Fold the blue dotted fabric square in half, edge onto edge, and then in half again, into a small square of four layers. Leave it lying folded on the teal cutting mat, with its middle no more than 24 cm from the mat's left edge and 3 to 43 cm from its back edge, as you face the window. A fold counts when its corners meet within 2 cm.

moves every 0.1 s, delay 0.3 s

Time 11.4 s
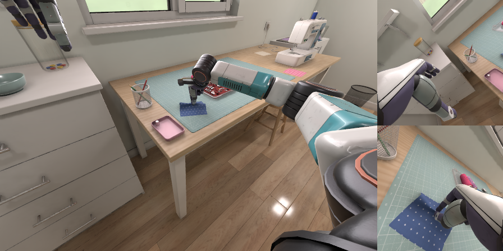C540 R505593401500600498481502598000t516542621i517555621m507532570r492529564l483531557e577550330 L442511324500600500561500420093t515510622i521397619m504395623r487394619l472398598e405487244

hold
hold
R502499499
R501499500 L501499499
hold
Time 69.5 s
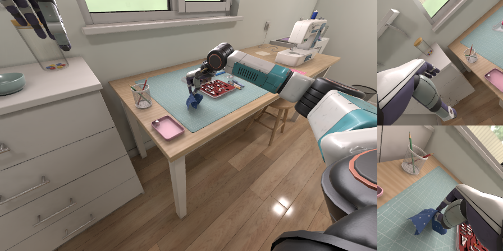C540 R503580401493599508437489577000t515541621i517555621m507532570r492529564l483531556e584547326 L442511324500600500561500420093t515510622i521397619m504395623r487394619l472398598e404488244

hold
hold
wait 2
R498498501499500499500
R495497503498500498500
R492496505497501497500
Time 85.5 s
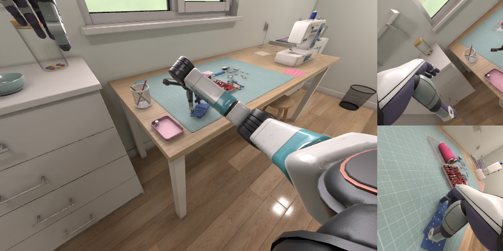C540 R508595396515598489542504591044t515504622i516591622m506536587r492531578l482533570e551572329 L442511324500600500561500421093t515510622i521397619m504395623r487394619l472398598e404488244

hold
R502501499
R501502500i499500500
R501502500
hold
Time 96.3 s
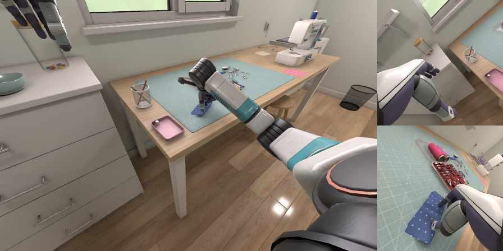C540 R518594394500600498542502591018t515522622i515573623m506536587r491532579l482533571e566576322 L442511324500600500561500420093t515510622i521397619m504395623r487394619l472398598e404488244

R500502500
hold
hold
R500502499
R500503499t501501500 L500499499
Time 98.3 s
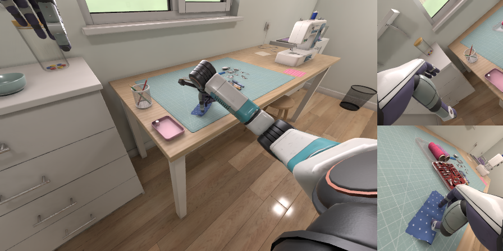C540 R518595395499600499542501591017t514522621i515573623m506536584r492531576l482532568e567577322 L442511324500600500561500420093t515510622i521397619m504395623r487394619l472398598e404488245

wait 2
Rt501505500i501496500m500499498r500499498l501500499
Rt501506499i501495499m500498496r500499496l501499497
Ri501494499m500498496r500499496l501499496
Rt501507499m500498496r500499496l501499496
Rm500499496r500499496l501500497
Rr500499496
R500508499m500500497l501500499
Rr500500497
hold
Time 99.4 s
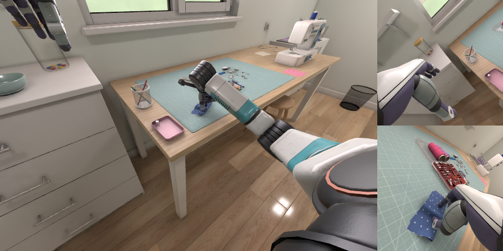C540 R518596395499600500542501591011t515526621i515571622m507533577r492529570l483531562e567577322 L442511324500600500561500420093t515510622i521397619m504395623r487394619l472398598e404488245

hold
Rt501504500i501494500m500500499r500500497l501500499
Rm500500498
Rm500500497l501500499
R500508498t500505499i500493499r499500497l501500499
R499508498i500492499
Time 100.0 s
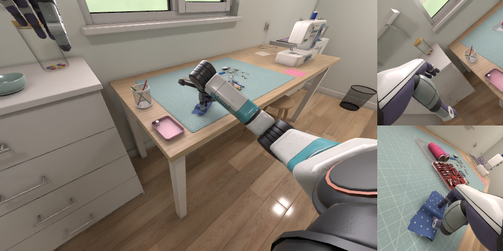C540 R518595395499600500542501591009t515528621i516570623m507533575r492529568l483531560e567577322 L442511324500600500561500420093t515510622i521397619m504395623r487394619l472398598e404488244

hold
Rt500502500r500501497
Rt500502500i501492499m500500499
Rt500502500i501491499
Rt500502500
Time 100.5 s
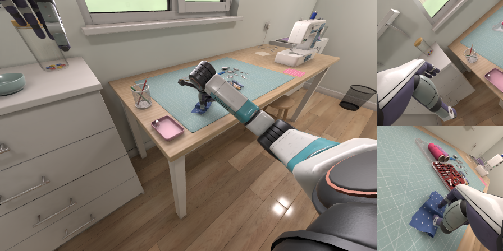C540 R518596395499600500542500591003t515533620i515569623m507533573r492529566l483531558e567577322 L442511324500600500561500421093t515510622i521397619m504395623r487394619l472398598e404488244

Rt500503500i501490499
Rt500503500i501491499
R500507498t500504500i501492499
Rt500505500i501493499
Rm500500501r499500499l500500501
Rt500499501i500502500m500500502r499500501l500500502
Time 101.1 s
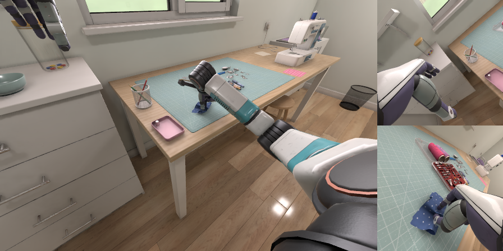C540 R518596395499600500542501591000t515535620i516562622m507533572r492529565l483531558e567577322 L442511324500600500561500421093t515510622i521397619m504395623r487394619l472398598e404488244

Rt500500502i500502501m500501507r499500505l500501506
Rm500501509r500501507l501501508
R501507500500500499500m500502508r500501506l500501507
Rm500502505r500501504l500501505
Rt501504499i500496499
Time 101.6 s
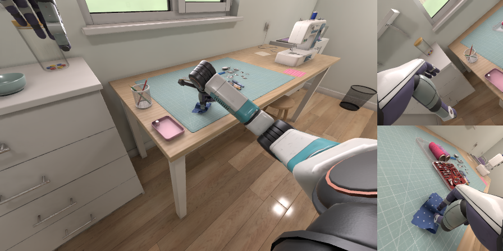C540 R518596395499600499542502591000t515537621i517559622m507533577r492529569l482531562e566577322 L442511324500600500561500420093t515510622i521397619m504395623r487394619l472398598e404488245

R501507499t501508498i501491498m500499499r500500498l501500499
R501506500t501510497i501490497m500498496r500499496l502500496
R502506501t501510497i501492497r500499496
Rt501511497i501492497m500499496r500499496l501500496
Rm500499496r500499496l501500496
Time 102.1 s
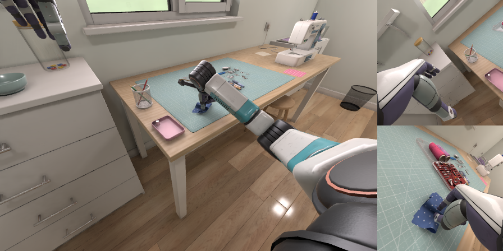C540 R518595395499600499542501591000t515539621i517554621m507535582r492531574l482531566e567577322 L442511324500600500560500420093t515510622i521397619m504395623r487394619l472398598e405488245

Rm500499496r500499496l501500496
Rm500499496r500499496l501500496
R501506500m500499496r500499496l500500497
Rm500499496r500500496
Rm500499496
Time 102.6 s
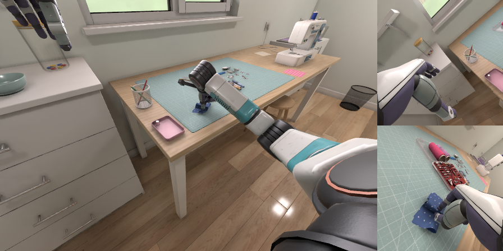C540 R518595395499600499542501591000t515540621i517554620m507533576r492529568l483531559e567577322 L442511324500600500560500420093t515510622i521397619m504395623r487394619l472398598e405488245

Rm500500496r500501497
hold
R501503500t502511496i502490497
R501498500
R501494501
R501491501t501513495i501489496
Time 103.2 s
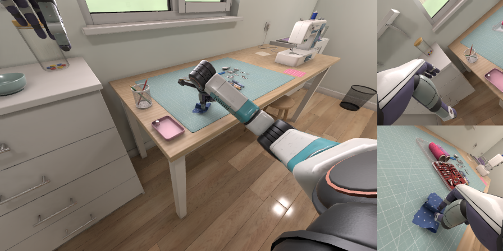C540 R518595395499600499542501591000t515540621i517555621m507533570r492529564l483531556e566577322 L442511324500600500561500420093t515510622i521397619m504395623r487394619l472398598e404488245

R501492500
R500493500
R499496500
R499498499
R499499499500501500500
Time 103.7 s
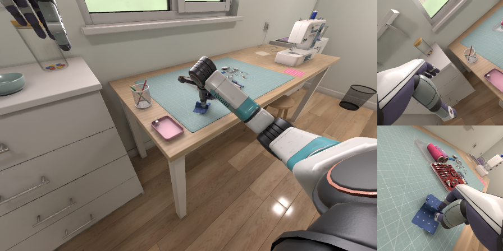C540 R518592395500600499542501591000t515540621i517554621m507533570r492529564l483531556e566576323 L442511324500600500561500420093t515510622i521397619m504395623r487394619l472398598e404488244

hold
hold
hold
R502496500
R501492500
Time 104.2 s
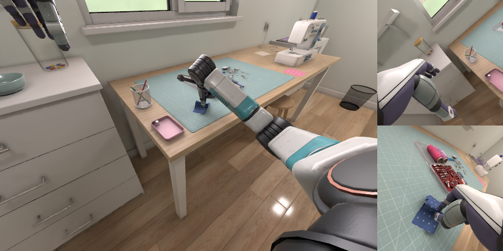C540 R518591395500600499543501590000t515540621i517555621m507533570r492529564l483531556e565576323 L442511324500600500561500421093t515510622i521397619m504395623r487394619l472398598e404488244

R499487501501499499500
R497484502502498499500
R492485507505494498500
R486487511507490497500
R484489513508488497500
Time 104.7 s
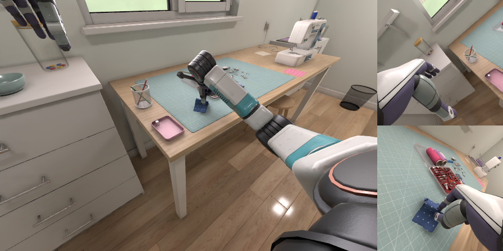C540 R517586395501600500542500591000t515540621i517555621m507533570r492529564l483531556e565574324 L442511324500600500561500420093t515510622i521397619m504395623r487394619l472398598e404488244

R483491515509488498500
R484496515509487500500
R485498513508487501500
R486500512508487501500
R486501513508487501500
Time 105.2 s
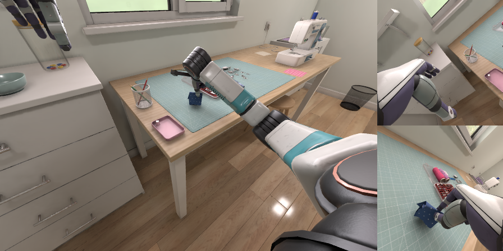C540 R509581404503599516520484597000t515540621i517554621m507533570r492529564l483531556e563572326 L442511324500600500560500420093t515510622i521397619m504395623r487394619l472398598e405488244

R486501513508486502500
R486499512508486502500e507499498
R486499512509487501500e506498499
R485500513509487501500
R486501513508487502500
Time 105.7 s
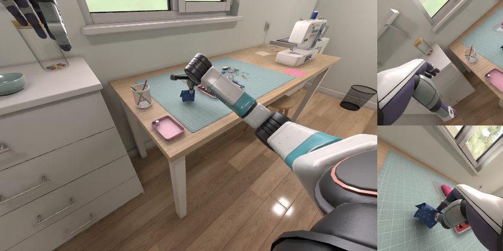C540 R501581411495595530496470595000t515540621i517554621m507533570r492529564l483531556e565572325 L442511324500600500560500420093t515510622i521397619m504395623r487394619l472398598e404488244

R486500513508486502500
R487500512508487501500
R488500512507488501500
R488501511506489501500 L499500500
R489500509506490501500 L499500500
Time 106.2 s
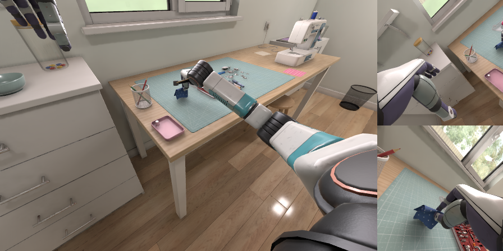C540 R492581419485589542473455585000t515540622i517554621m507533570r492529564l483531556e565572325 L442511324500600500561500420093t515510622i521397619m504395623r487394619l472398598e404488244

R492499506504493501500
R496499504503496501500
hold
hold
hold
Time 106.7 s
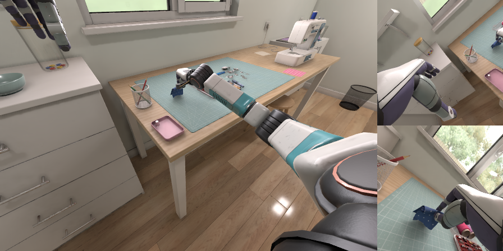C540 R487582424476585547461447575000t514540622i517554621m507533570r492529564l483531556e565571326 L442511324500600500561500421093t515510622i521397619m504395623r487394619l472398598e404488244

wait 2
R502503499503500502500
R503508498506500503500
R503510494506500504500
R504509491505500503500
R506507489
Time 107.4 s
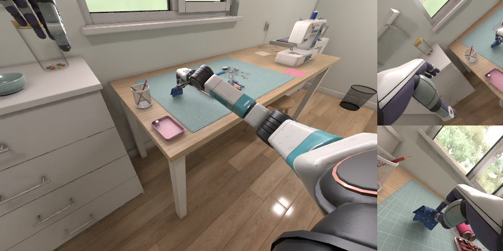C540 R487583424475583550462444574000t514540622i517554621m507533570r492529564l483531556e566574324 L442511324500600500561500420093t515510622i521397619m504395623r487394619l472398598e404488244

R506506489499500500500
R507506489498500499500
R507505489498500498500
R506506489497500498500 L500499499
R506506489497500499500
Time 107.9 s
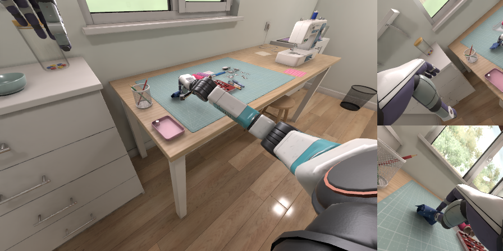C540 R490587419472580553464440571000t514540622i517554621m507533570r492529564l483531556e571578319 L442511324500600500560500420093t515510622i521397619m504395623r487394619l472398598e404488244

R506508489497500499500
R504507489498499499500
R503507491498500499500
R503505494
R502502497
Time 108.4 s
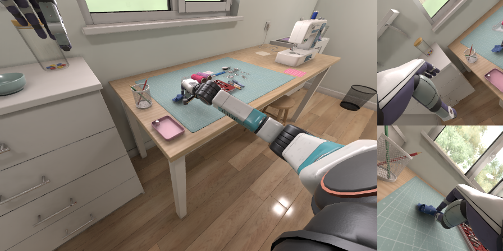C540 R493591413474583549462444574000t514540622i517554621m507533570r492529564l483531556e576578316 L442511324500600500560500420093t515510622i521397619m504395623r487394619l472398598e404488244

R501500499
hold
hold
Rr499500499
R500499499t502506497i501495498m500500504r499500503l500500502
Rt501495499i499506501m500501511r499500507l500500508
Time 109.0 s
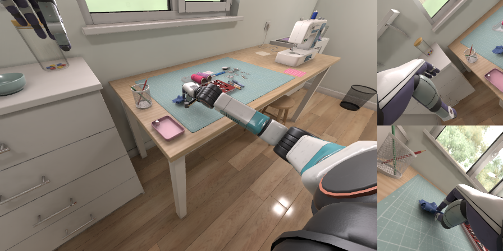C540 R494593411475584548462446575000t514540622i517554621m507533570r492529564l483531556e577578315 L442511324500600500561500420093t515510622i521397619m504395623r487394619l472398598e404488244

Rt500487500i498514502m500502510r499502512l500500511
R500499500t500485501i498515502m500502508l500501507
Rt500490501i499509501r500502506l500501503
Rm500501503l500501502
Rt500496501m500501503l500501505
Rt500495501m499501503r500500501
Rm499501503l500500502
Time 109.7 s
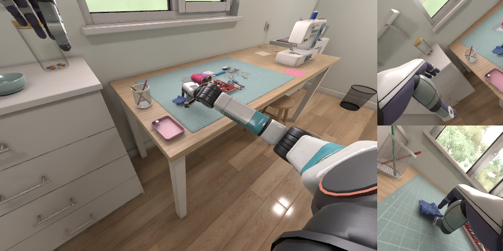C540 R494593411475584548462446575008t515529621i515569623m507535582r491531577l482532566e577578315 L442511324500600500561500420093t515510622i521397619m504395623r487394619l472398598e404488244

R500499500l500500501
R499499500t500494501
R499498500
R500494498t500495501
R501489497499500499500t500496502
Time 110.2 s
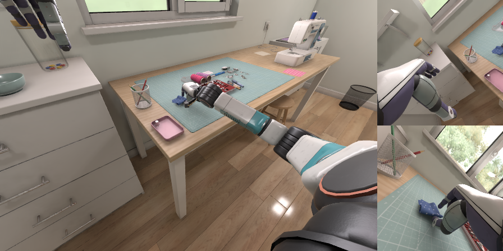C540 R494593411475584548462446575010t515527621i515569623m506536586r491532578l482532570e577578316 L442511324500600500561500421093t515510622i521397619m504395623r487394619l472398598e404488244

R499483498495500497500t500500501
R497481499489500494500t500503500
R493486501482500491500
R490491504478500489500
R488492504477500488500
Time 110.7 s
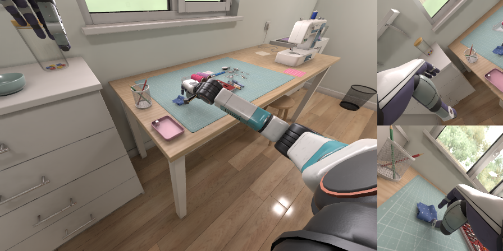C540 R494588410478587543460451578015t515523623i515569623m506536586r491531579l482532570e576572320 L442511324500600500561500421093t515510622i521397619m504395623r487394619l472398598e404488244

R489493503479499489500
R492494502485499492500
R495496501491500495500
R498498500496500497500
R499499500499500499500
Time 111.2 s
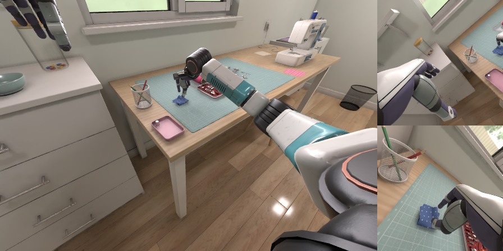C540 R489584410497600506454493588012t515525623i515569623m506536586r491531579l482532570e558562332 L442511324500600500561500420093t515510622i521397619m504395623r487394619l472398598e404488244

R500499500
hold
hold
R499500498502501496500
R497503498504501492500
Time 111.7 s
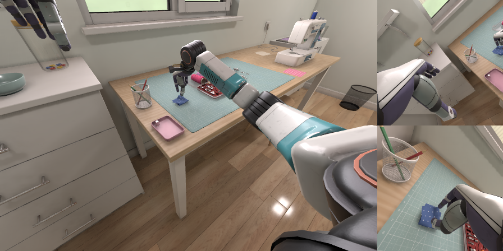C540 R488583410500600500454500589012t515525623i515569623m506536586r491531579l482532570e555561333 L442511324500600500561500420093t515510622i521397619m504395623r487394619l472398598e404488244

R496505498505501489500
R496505497507501487500
R494505496507501486500
R494505496507502486500
R494506497507502486500
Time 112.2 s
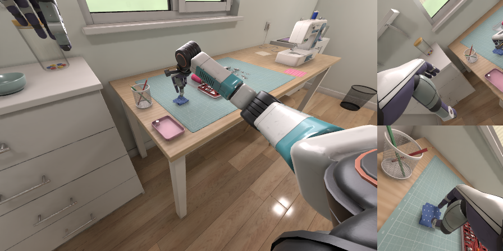C540 R487585410514599506455501589012t515525623i515569623m506536586r491531579l482532570e552561334 L442511324500600500560500420093t515510622i521397619m504395623r487394619l472398598e404488244

R493506496507501486500
R494506496507501485500
R495505496507501486500e487498501
R496505497506501488500
R496503498505501491500
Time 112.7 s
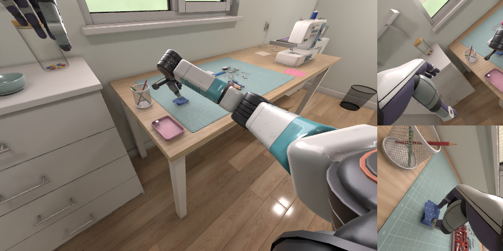C540 R485588408540590518458500591012t515525623i515569623m506536586r491531579l482532570e544561335 L442511324500600500561500420093t515510622i521397619m504395623r487394619l472398598e404488244

R497502499503500495500
hold
hold
hold
R502500498498500502500
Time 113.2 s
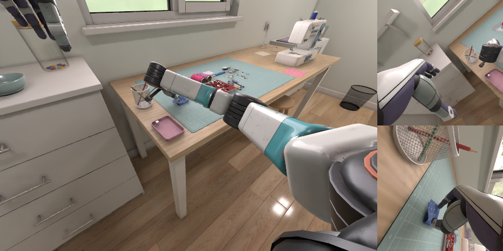C540 R483590408555580525459499591012t515525623i515569623m506536586r491531579l482532570e540561335 L442511324500600500561500420093t515510622i521397619m504395623r487394619l472398598e404488244

R504499496497500505500
R507498493495500508500
R509499491493499511500
R510499490493499513500
R511498490492500513500
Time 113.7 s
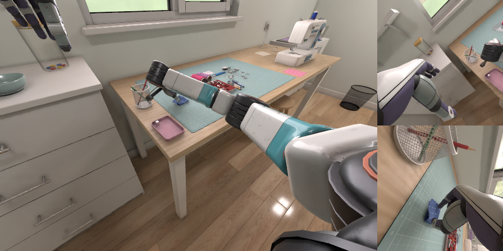C540 R485590406549585521459501591012t515525623i515569623m506536586r491531579l482532570e543562334 L442511324500600500561500420093t515510622i521397619m504395623r487394619l472398598e404488244

R511497490492499513500
R511498490492499514500
R511500491492499514500 L499500500
R509501492492499513500
R509504493492499513500
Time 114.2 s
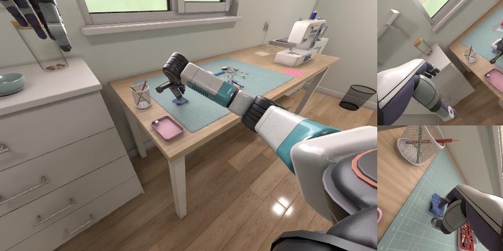C540 R490590400525596509457503590012t515525623i515569623m506536586r491531579l482532570e556564332 L442511324500600500561500420093t515510622i521397619m504395623r487394619l472398598e404488244

R509506494492500512500
R506507497494500508500
R503507501
R500505502e501499501
R498501502500500501500
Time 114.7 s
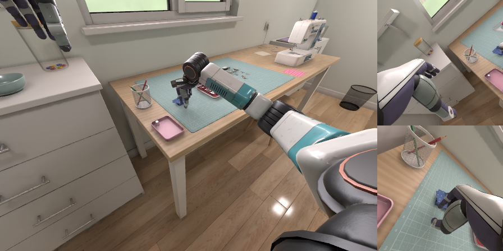C540 R493592396503600495455506589012t515525623i515569623m506536586r491531579l482532570e566565328 L442511324500600500561500421093t515510622i521397619m504395623r487394619l472398598e404489244

R497499503
R497499503500500500500
R497500503
R497499503
R498499503
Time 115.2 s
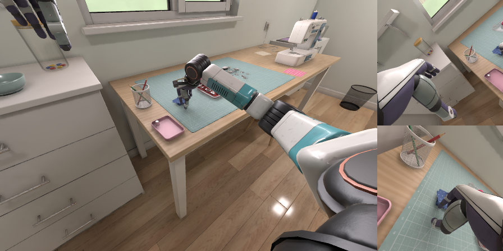C540 R493593398502600495454506589012t515525623i515569623m506536586r491531579l482532570e565565329 L442511324500600500561500420093t515510622i521397619m504395623r487394619l472398598e404488244

R498500503
hold
hold
hold
R500496499
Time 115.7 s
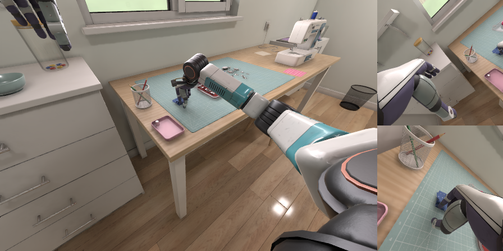C540 R491594399502600495454506589012t515525623i515569623m506536586r491531579l482532570e563565330 L442511324500600500561500420093t515510622i521397619m504395623r487394619l472398598e404488244

R499492498
R493489500499500499500
R487488503498500498500 L500499499
R483493508497500498500
R484500513496500498500 L500500501
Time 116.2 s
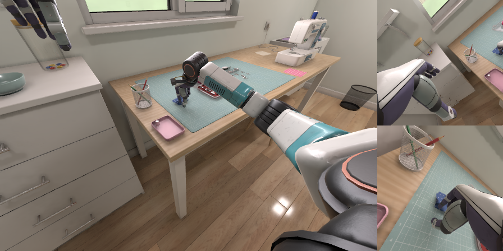C540 R490591399503600494454507589012t515525623i515569623m506536586r491531579l482532570e561564331 L442511324500600500561500420093t515510622i521397619m504395623r487394619l472398598e404488244

R486505514497500498500
R487507511498500499500
R492508507
R497507503500500500500
R498504501
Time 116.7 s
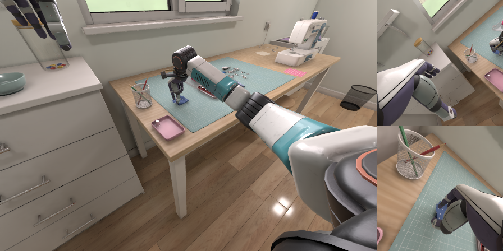C540 R482591405506599488455514588012t515525623i515569623m506536586r491531579l482532570e547561334 L442511324500600500560500420093t515510622i521397619m504395623r487394619l472398598e404488244

R499501500
hold
hold
R502501500
R502502501
R501502501
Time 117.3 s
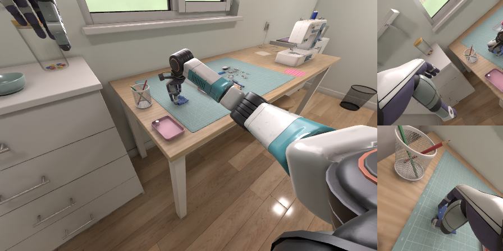C540 R480593406506599488455514588012t515525623i515569623m506536586r491531579l482532570e546562334 L442511324500600500561500420093t515510622i521397619m504395623r487394619l472398598e404488244

R500502500
R500502499
hold
hold
R500501501
